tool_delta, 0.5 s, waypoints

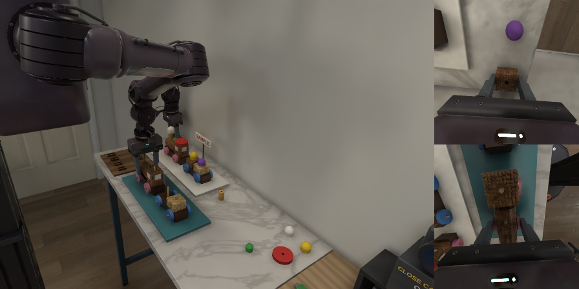R -230 539 903, 0 100 0, -83 0 -56, 56. L -185 579 1289, 6 100 5, -60 0 80, 45. Base. Camera 604, 2 43 90, 100 -4 0

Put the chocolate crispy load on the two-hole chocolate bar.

R511495451500500500497 L498498450500500503499 B500500500
